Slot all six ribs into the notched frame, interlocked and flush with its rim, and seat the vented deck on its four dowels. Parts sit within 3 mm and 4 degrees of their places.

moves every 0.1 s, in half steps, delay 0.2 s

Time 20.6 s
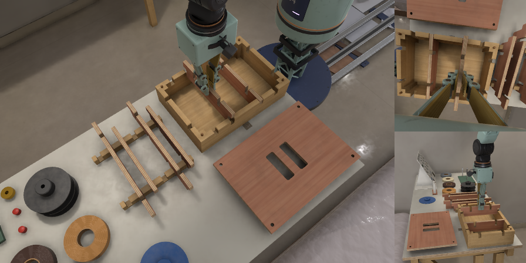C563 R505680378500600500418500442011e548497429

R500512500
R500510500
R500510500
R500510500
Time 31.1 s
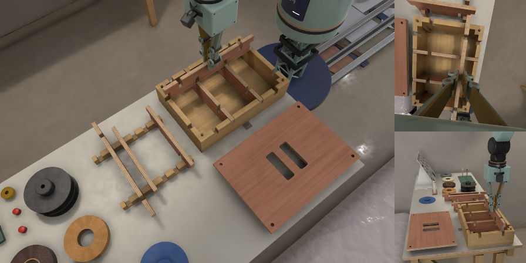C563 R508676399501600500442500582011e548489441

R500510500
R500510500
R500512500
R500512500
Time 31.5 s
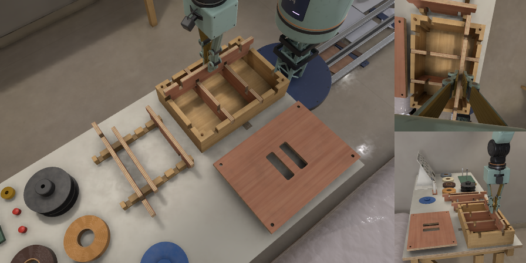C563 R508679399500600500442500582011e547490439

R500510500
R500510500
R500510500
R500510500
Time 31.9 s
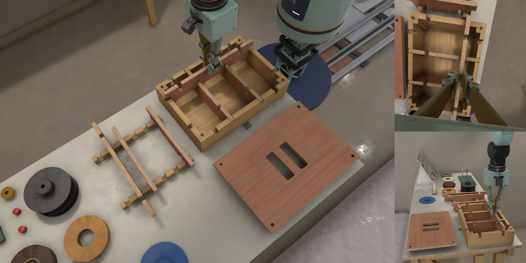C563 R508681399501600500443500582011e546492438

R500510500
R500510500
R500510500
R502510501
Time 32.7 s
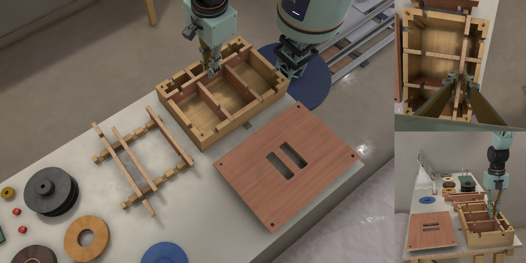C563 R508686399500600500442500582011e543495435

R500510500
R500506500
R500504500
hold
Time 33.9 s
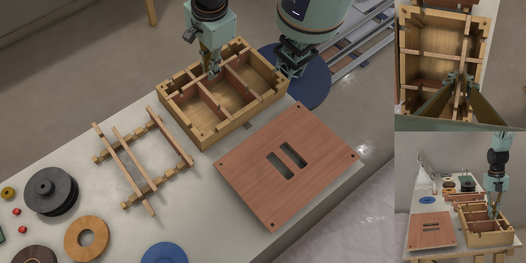C563 R508689399500600500443500582011e542497434

hold
R500496500
R500480500
R498462499500498500500
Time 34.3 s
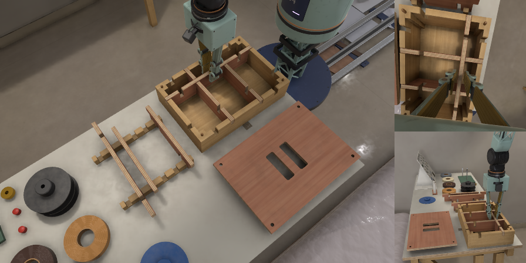C563 R508689399500600500442500582025e542497434

R490446490500492500500
R481444476500484500500
R464460458500474500500
R451484442501466498500
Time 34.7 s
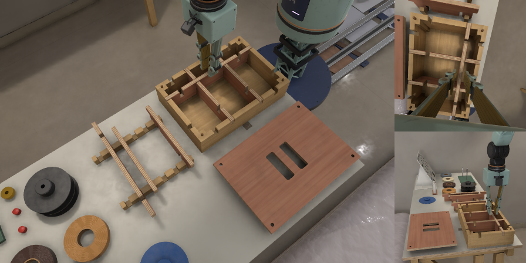C563 R506679397500600500439500579025e546492438

R444498436501462498500
R442502435500462500500
R444500436499462502500
R445502435497464503500
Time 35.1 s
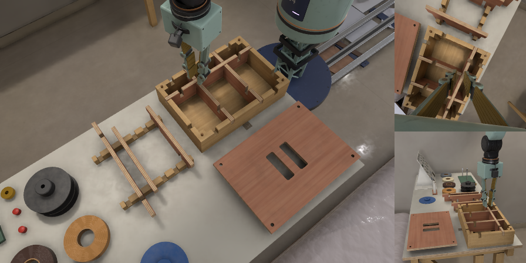C563 R496675385501600501421500561025e544494435

R445502437497464503500
R444502436497462503500
R442502435496462502500
R444502436496464502500
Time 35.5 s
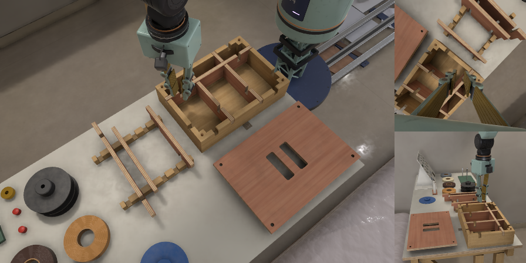C563 R484675371501600501407501536025e538502428

R444502436497464503500
R446502436497462503500
R445502437496462502500
R444502436496464502500
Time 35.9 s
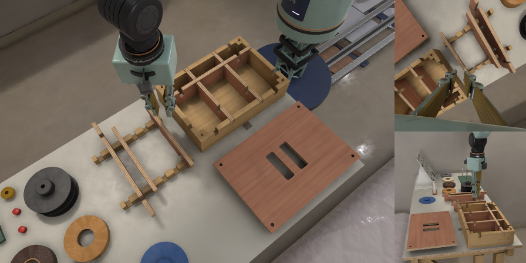C563 R472675357501600502400501507025e532512421

R444502436497464503500
R445502437496462505500
R444502436495462503500
R444504436496464502500
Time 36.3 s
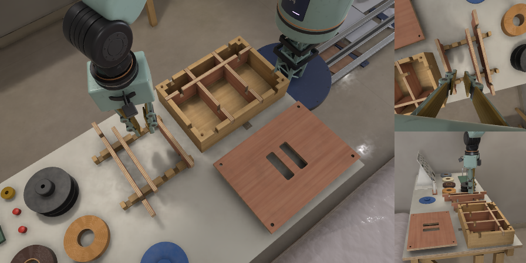C563 R459675343501600502402502478025e526524414

R445510437497464503500
R450516441496466505500
R463526454495474503500
R476534473496484502500
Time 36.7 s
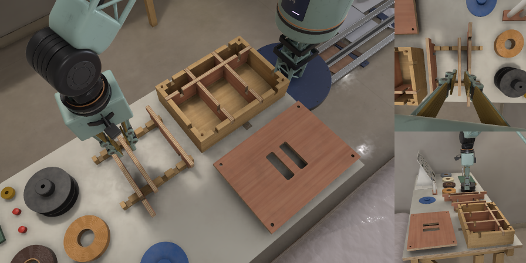C563 R447676329501600502413502452025e519538407

R487530487497492503500
R497518495
R501506498
R500502500
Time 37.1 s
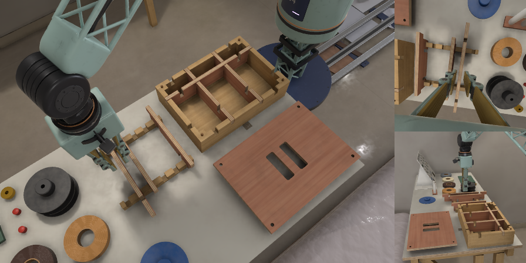C563 R443682324501600501419502442025e515550402

hold
hold
R500514500
R500528500
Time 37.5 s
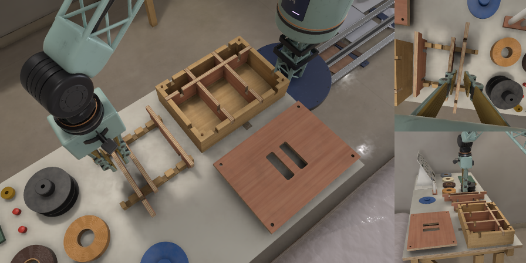C563 R443683324500600500418500442025e516549402

R500538500
R500534500
R500526500
R500516500
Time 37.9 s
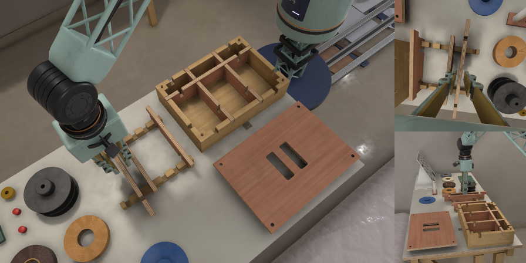C563 R443689324500600501418501442025e515552401

R500508500
hold
hold
R500500500500500500475
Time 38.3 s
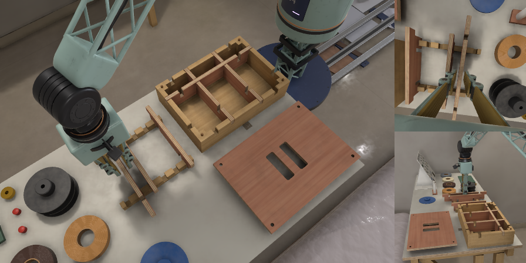C563 R443692324500600500418500442025e514554401

hold
R500500500
hold
hold
hold
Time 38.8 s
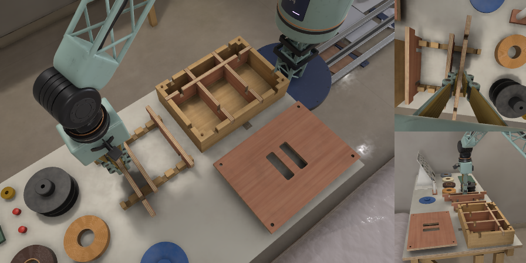C563 R443692324500600500418500442011e514554401

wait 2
R500484500
R500466500
R500440500
R500426500500502500500
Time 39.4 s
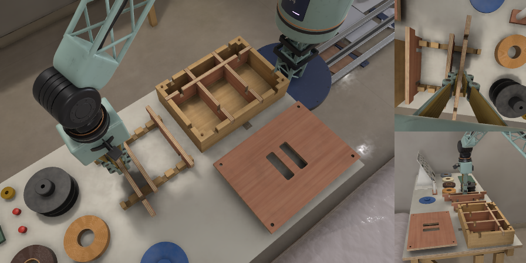C563 R443691324500600500418500442011e515553401

R505418504500510500500
R512422507501518498500
R533436519501526498500
R552456532501532498500
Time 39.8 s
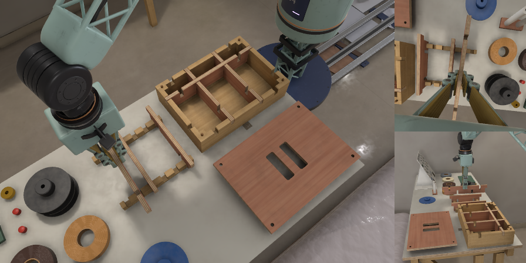C563 R443676324499600499416499445011e518544404

R564476539501534498500
R568488540503534497500
R570496541503534497500
R568496543503536497500
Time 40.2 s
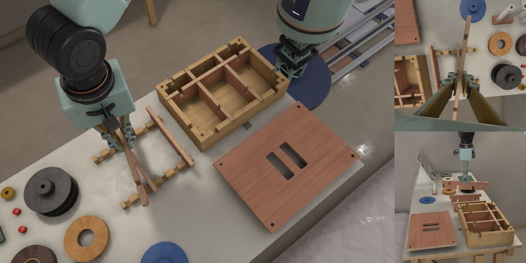C563 R453666330499600499406498466011e525529410

R567498544504536495500
R568500543504534495500
R570500541503534497500
R570498541503534497500
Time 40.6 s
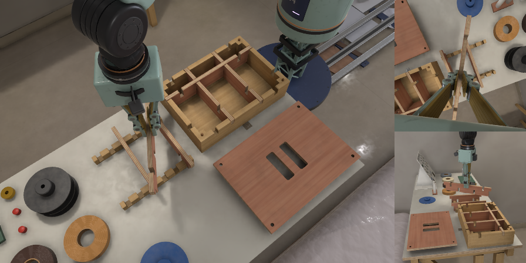C563 R468666340499600499400499493011e534516415

R567498541503534497500
R567498541503534497500
R567498541501536496500
R568498543502536494500
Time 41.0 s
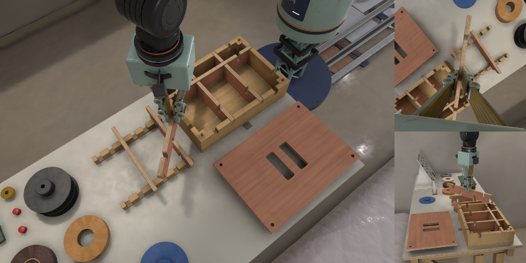C563 R484666349499600499402499520011e542506420

R568498543504534495500
R568500543503534497500
R568500543503534497500
R570498541503534497500
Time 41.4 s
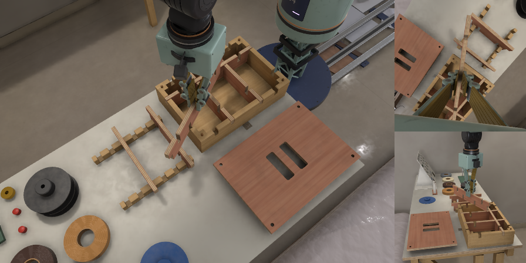C563 R499666358499600499411500546011e550497425

R570500541503534497500
R565504540503534497500
R559514535503532497500
R550520530503528497500
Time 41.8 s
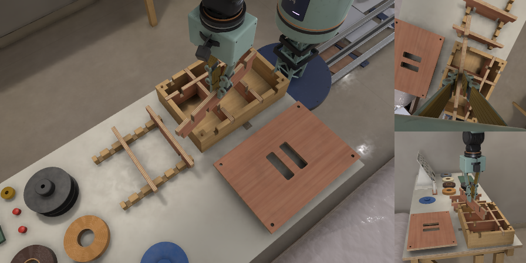C563 R514666368499600499427500569011e559490430

R530524520501516496500
R512522507
R502518501
R500512500
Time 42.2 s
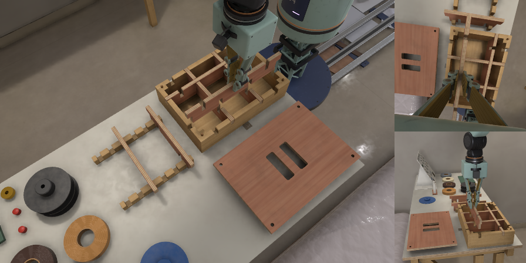C563 R525670374499600499442500582011e563488431

hold
hold
hold
R500502500
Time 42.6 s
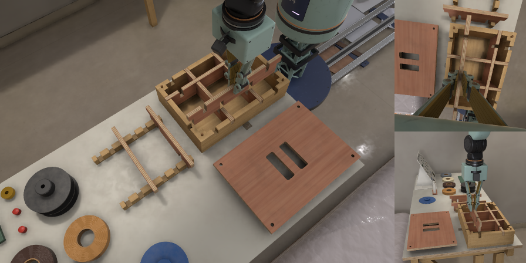C563 R525673374501600500442501582011e561490429

R500508500
R500510500
R500510500
R500510500
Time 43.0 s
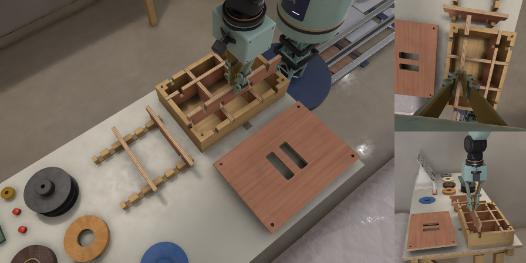C563 R525673374501600500442501582011e561490428

R500512500
R500512500
R500510500
R500508500
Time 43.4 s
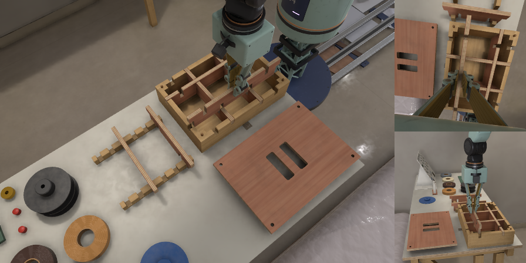C563 R525676374501600500442501582011e560492427

R500510500
R500510500
R500510500
R500510500
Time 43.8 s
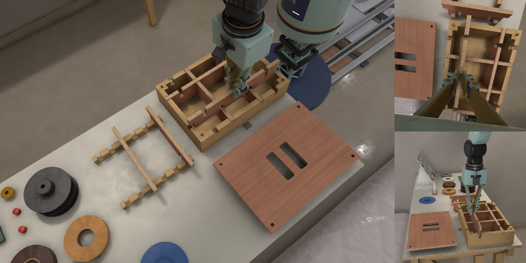C563 R525679374501600500442501582011e559493425

R500512500
R500510500
R500510500
R500510500
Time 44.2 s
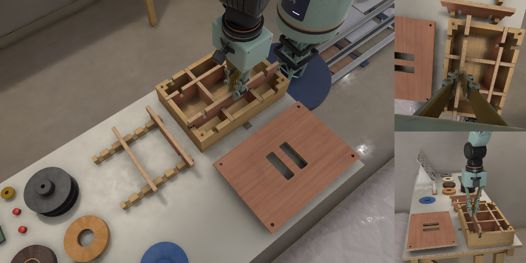C563 R525681374501600500442501582011e558495424

R500510500
R500508500
R500510500
R500512500
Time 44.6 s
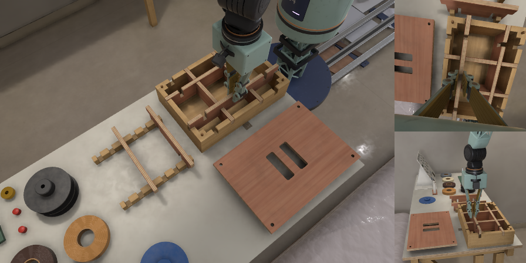C563 R525684374501600500442501582011e557496422

R500512500
R500510500
R500510500
R500510500
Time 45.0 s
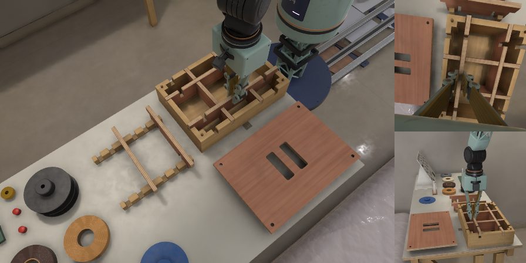C563 R525686374501600500442501582011e556498421

R500510500
R500506500
R500502500
R500502500
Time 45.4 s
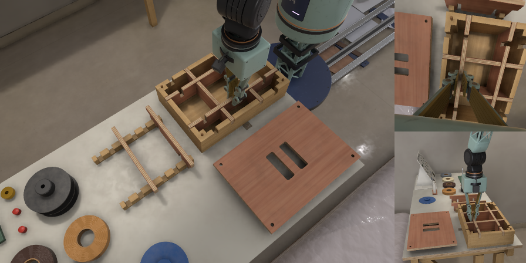C563 R525689374501600500442501582011e555499419

hold
hold
R500504500500500500514
hold
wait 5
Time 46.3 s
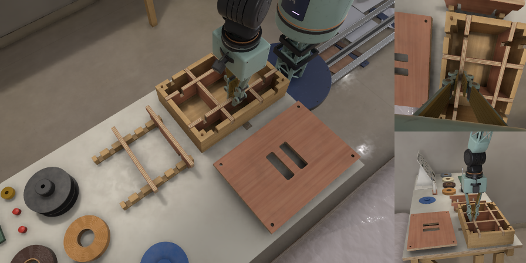C563 R525689374501600500442501582011e555499419

hold
R500492500
R500474500
R500456500500498500500
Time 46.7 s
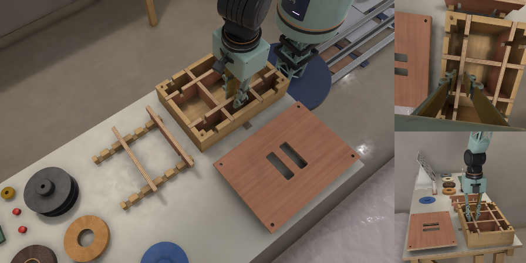C563 R525689374501600500442501582025e555500419

R494448498500494500500
R485452493502486501500
R473466486502474501500
R465482479501466498500
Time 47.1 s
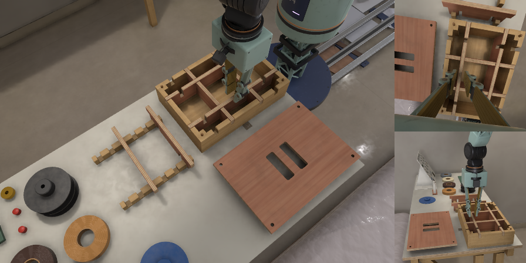C563 R524680374500600499439501580025e558494424

R459494477501464498500
R456498477500462500500
R458500476499462502500
R458500476499464502500
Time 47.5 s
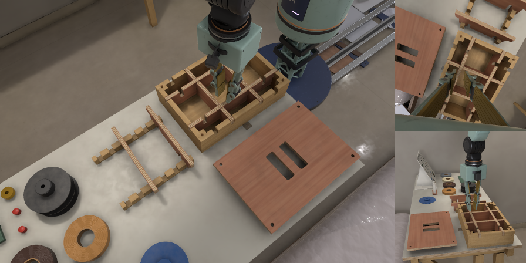C563 R516676370501600500421501561025e556494425

R458500476499464502500
R458502479499462502500
R458500479499462502500
R458498476499464502500
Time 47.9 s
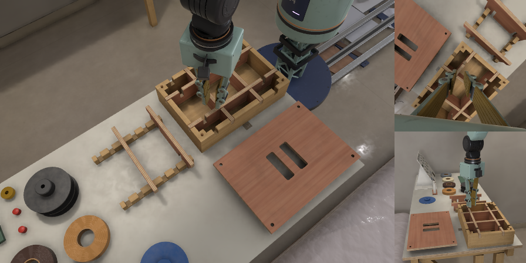C563 R507676364501600500407501536025e551498423

R458500476499464502500
R459502477500464503500
R456500477497464503500
R458502476497464503500
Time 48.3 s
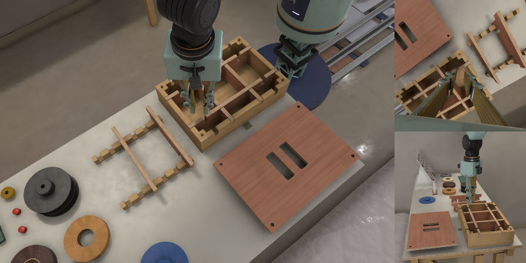C563 R498675359502600501400501508025e546503421

R456502477499464502500
R461500476499462502500
R459502477499462502500
R459506477499464502500
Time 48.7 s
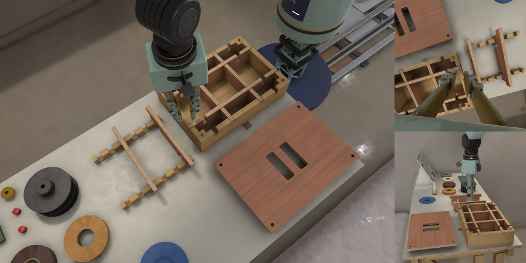C563 R488675354501600501402501479025e541507419

R456510477497464503500
R461516481497466503500
R470524483499474502500
R482528488499484502500
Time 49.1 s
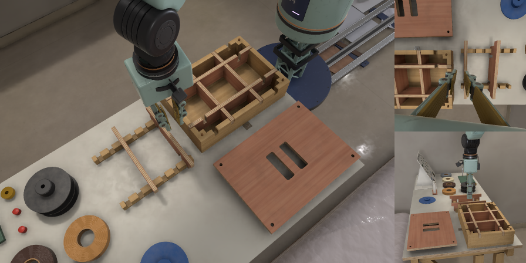C563 R479677349501600501412501452025e536513416

R492524494
R498514499497498503500
R500506500
hold
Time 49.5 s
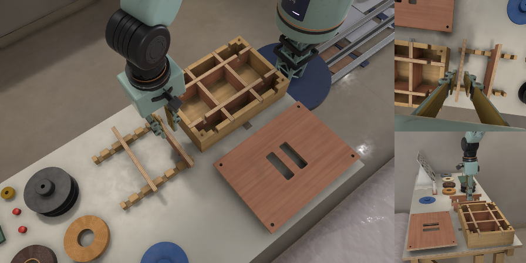C563 R475682347501600501418501443025e532519413

hold
R500514500
R500528500
R500536500
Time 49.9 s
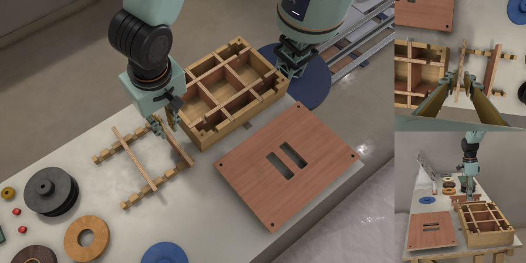C563 R475683347500600500418500442025e532519413

R502534501
R500526500
R500518500
R500508500
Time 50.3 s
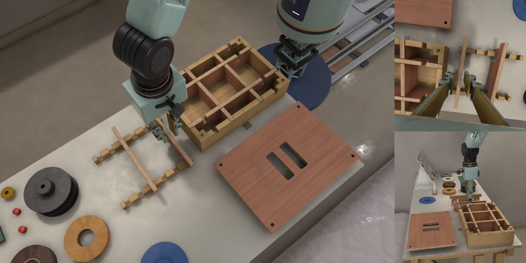C563 R476690347500600500418500442025e531523411

hold
hold
R500500500500500500475
R500500500
hold
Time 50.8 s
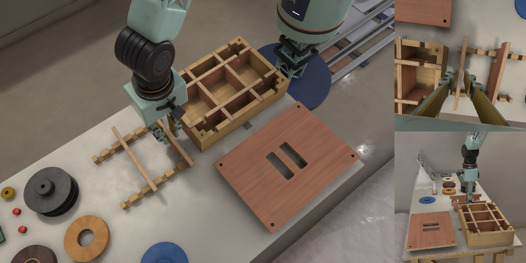C563 R476692347500600500418500442025e530524410

hold
hold
hold
hold
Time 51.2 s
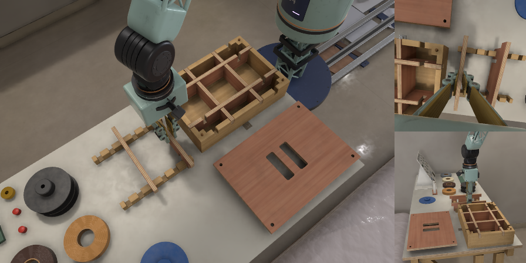C563 R476692347500600500418500442011e530524410

hold
R500482500
R500462500
R500436500
R502420501
R514408511
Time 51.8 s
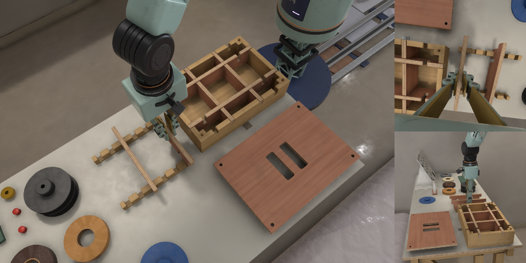C563 R476686347500600500418500442011e531521412

R528412523
R551438544
R572470564
R581490571
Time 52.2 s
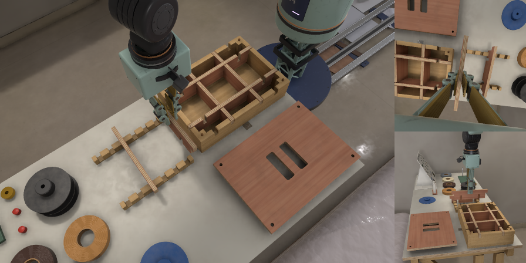C563 R480668351499600499418499442011e538509419

R583496573
R583500573
R583500573
R583500573
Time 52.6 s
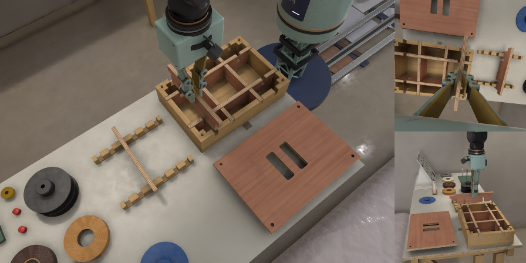C563 R498665366498600498418497442011e549496429

R583500573
R583500573
R582500574
R583502573
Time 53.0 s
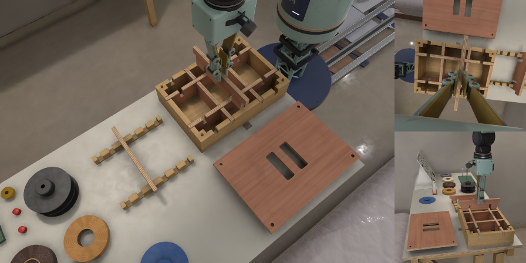C563 R516665382498600498418498442011e559486437

R580504570
R569510561
R553518549
R533526529
